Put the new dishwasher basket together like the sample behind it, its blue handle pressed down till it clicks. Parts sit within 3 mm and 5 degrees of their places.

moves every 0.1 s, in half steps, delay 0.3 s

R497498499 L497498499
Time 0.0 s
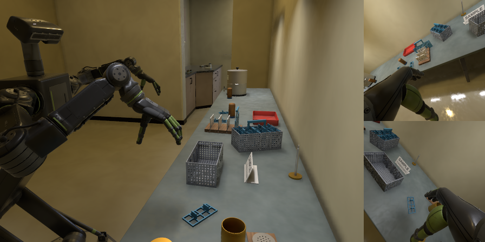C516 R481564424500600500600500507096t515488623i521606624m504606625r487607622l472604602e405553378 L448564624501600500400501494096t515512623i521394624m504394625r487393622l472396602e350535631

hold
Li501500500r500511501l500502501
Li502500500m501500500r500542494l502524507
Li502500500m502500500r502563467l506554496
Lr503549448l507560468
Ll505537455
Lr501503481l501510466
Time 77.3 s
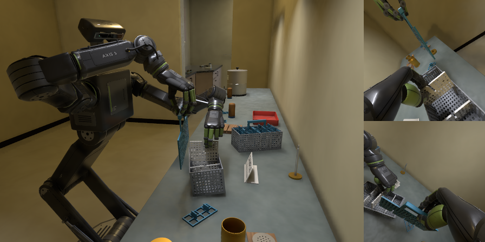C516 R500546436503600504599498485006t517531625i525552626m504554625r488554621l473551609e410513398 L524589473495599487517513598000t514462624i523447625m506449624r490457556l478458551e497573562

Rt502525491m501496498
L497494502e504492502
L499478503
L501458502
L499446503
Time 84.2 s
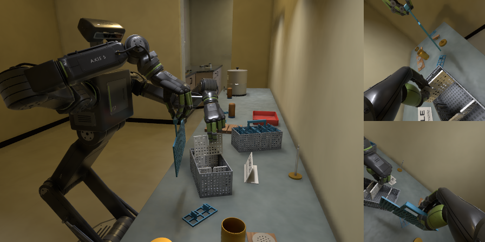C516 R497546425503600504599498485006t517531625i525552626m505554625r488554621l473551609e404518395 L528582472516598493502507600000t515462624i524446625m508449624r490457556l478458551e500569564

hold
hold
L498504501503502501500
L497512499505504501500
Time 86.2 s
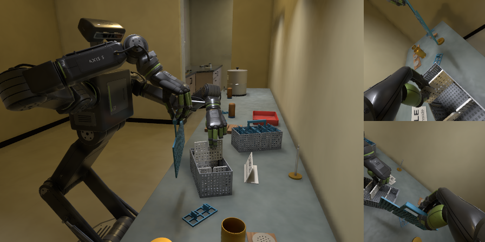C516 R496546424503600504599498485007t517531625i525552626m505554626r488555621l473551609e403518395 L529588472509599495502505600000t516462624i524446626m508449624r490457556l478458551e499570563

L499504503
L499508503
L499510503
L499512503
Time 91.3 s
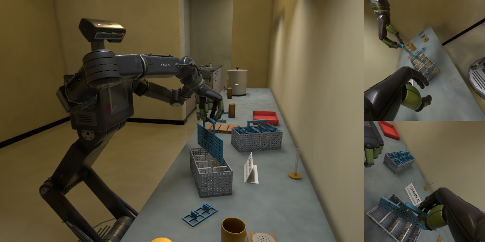C516 R526564474499600495596502529006t517531625i525552626m505554626r488555621l473551609e446510416 L521579539500600499505501600024t516472624i524434626m506434625r490460566l479461560e489571616

hold
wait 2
R498496497
hold
hold
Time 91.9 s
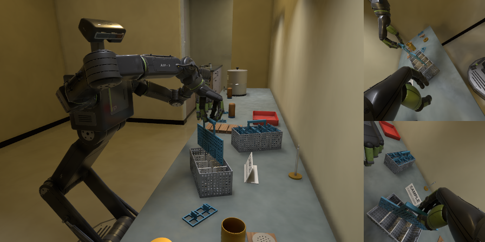C516 R526564474500600495596502529006t517531625i525552626m505554626r488555621l473551609e446510416 L521579540500600499505501600024t516472624i524434626m506434625r490460566l479461560e489570616

R497498499
hold
R496504500502500499500
R496514500
R495518499
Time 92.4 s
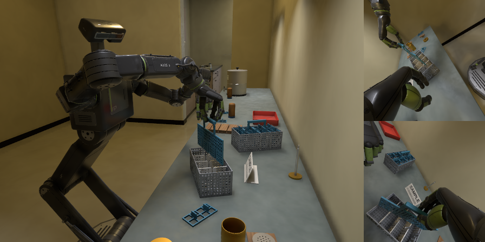C516 R526564473500600495596502529006t517531625i525552626m505554626r488555621l473551609e446510416 L521579540500600499505501600024t516472624i524434626m506434625r490460566l479461560e489570616

R496514500
R497510499
R497512499 L497498499
R497512499
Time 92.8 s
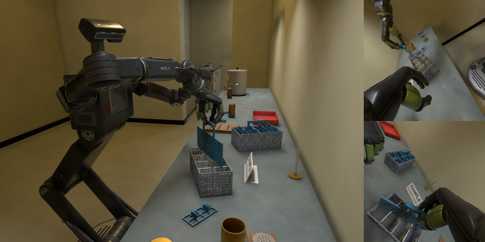C516 R526566473500600495596501529006t517531625i525552626m505554626r488555621l473551609e446511415 L521579540500600499505501600024t516472624i524434626m506434625r490460566l479461560e489570616

R497506499500502500500
R497502499500510500500
R497500499500518500500
R497498499500522500500
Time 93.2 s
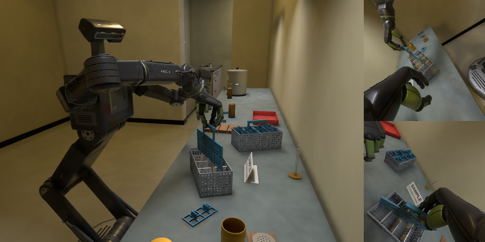C516 R526570473500600495596501529006t517531625i525552626m505554626r488555621l473551609e447513415 L521579539500600499505501600024t516472624i524434626m506434625r490460566l479461560e489570616

R498496501500524500500
R497496499500520500500e505486513
hold
hold
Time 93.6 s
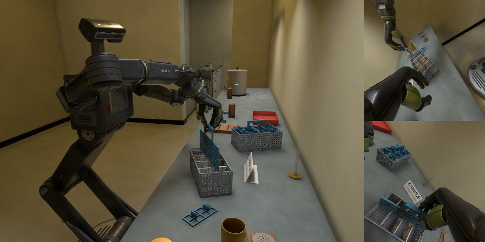C516 R526570473499600496599501515006t517531625i525552626m505554626r488555621l473551609e447512416 L521579539500600499505501600024t516472624i524434626m506434625r490460566l479461560e489570616

R497498499500500500500
hold
R500498500
R501500502498502501500
R499504503
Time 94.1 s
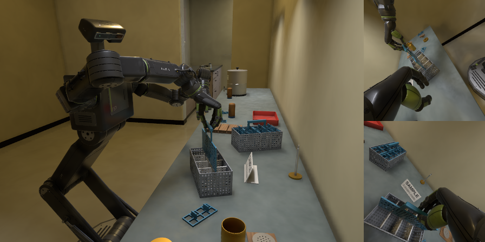C516 R525570473499600496600501509006t517531625i525552626m505554626r488555621l473551609e448510417 L521579539500600499505501600024t516472624i524434626m506434625r490460566l479461560e489570616

R498508501
R498506501
hold
R497498499
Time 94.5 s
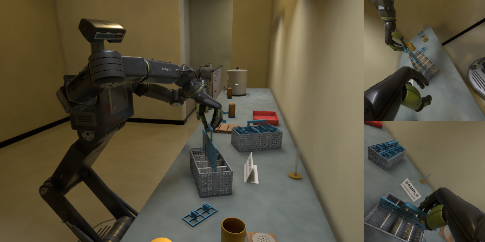C516 R526571473499600495600502508006t517531625i525552626m505554626r488555621l473551609e449510418 L521579539500600499505501600024t516472624i524434626m506434625r490460566l479461560e489570616

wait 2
R495502499501500497500
R493508500
R495512499501500497500
R497510499
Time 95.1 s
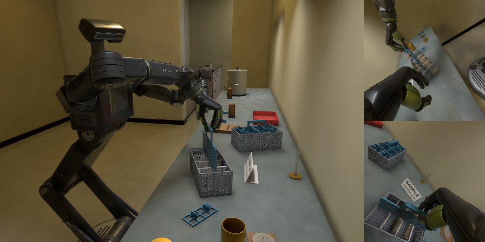C516 R526572473499600495600502508006t517531625i525552626m505554626r488555621l473551609e449510418 L521579539500600499505501600024t516472624i524434626m506434625r490460566l479461560e489571616

R497504499
hold
hold
R499512498501498502500
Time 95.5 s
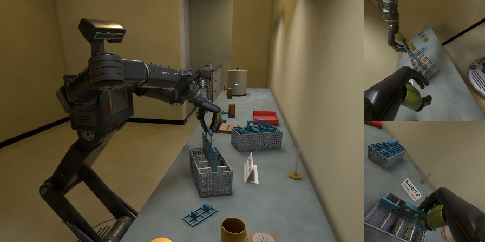C516 R525574473500600495600500508006t517531625i525552626m505554626r488555621l473551609e449512417 L521579539500600499505501600024t516472624i524434626m506434625r490460566l479461560e489571616

R499526498
R499530498
R497524499
R498518501
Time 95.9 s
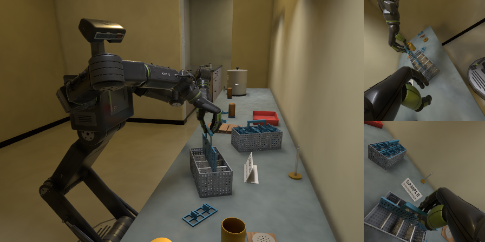C516 R525576473500600496600500508006t517531625i525552626m505554626r488555621l473551609e449513417 L521579539500600499505501600024t516472624i524434626m506434625r490460566l479461560e489570616

R498514501500500500500e504500502
R497512499t503524492r500496498
R497510499
R497508499
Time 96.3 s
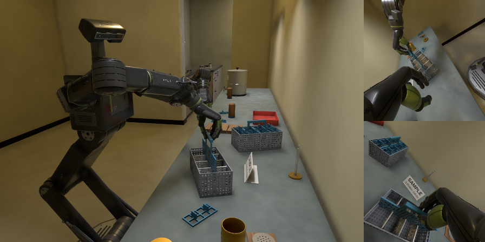C516 R526582473500600496600501509006t517531625i525552626m505554626r488555621l473551609e450516417 L521579539500600499505501600024t516472624i524434626m506434625r490460566l479461560e489570616

hold
hold
hold
R499514498504498502500
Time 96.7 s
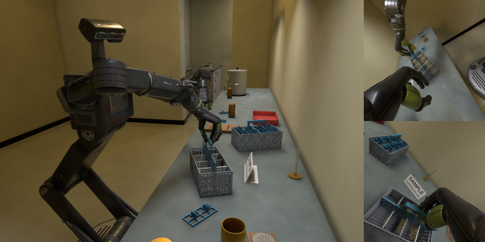C516 R526585473499600496600501509007t517531625i525552626m505554625r488554620l473551609e451516417 L521579539500600499505501600024t516472624i524434626m506434625r490460566l479461560e489570616

R502530496505498504500
R502532496504498502500
R499526498
R497522499
R496516500
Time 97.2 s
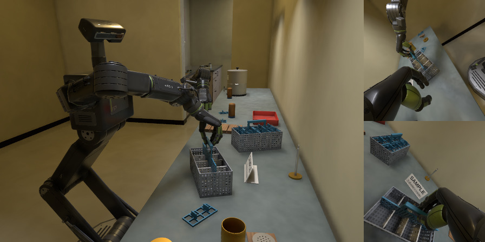C516 R526588473498600498600503510007t517531625i525552626m505554625r488554620l473551609e451518417 L521579539500600499505501600024t516472624i524434626m506434625r490460566l479461560e489570616

R496514500
R497516499
R497522499
R497526499i495483492r500498499
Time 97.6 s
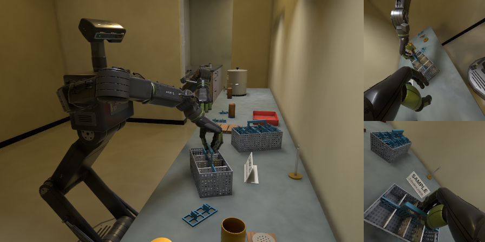C516 R526593473498600498599502510007t517531625i525552626m505554625r488554620l473551609e452521417 L521579539500600499505501600024t516472624i524434626m506434625r490460566l479461560e489570616

Rt501526491i495488495m499495498r500501501
hold
R497512495
R497500495
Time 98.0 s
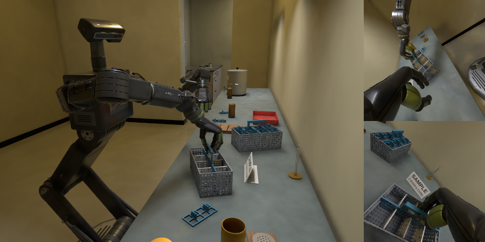C516 R526594473499600499599502510006t517531625i523552626m505553625r488553620l473551609e452522417 L520579540500600499505501600024t516472624i524434626m506434625r490460566l479461560e489570616

R499492494e499490503
R499484494i500486494m501494497r500498499
R497480499
R494478501t502523491i499484493m501493496
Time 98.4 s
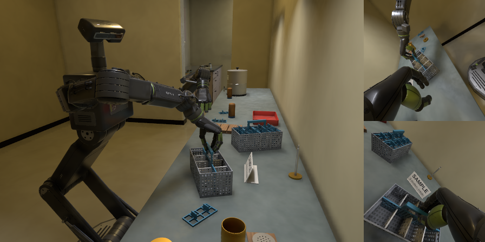C516 R526593473498600499599503511006t515532625i520553626m503554625r488555621l472551609e452522417 L521579540500600499505501600024t516472624i524434626m506434625r490460566l479461560e489570616

R496484500
hold
R500494500
hold
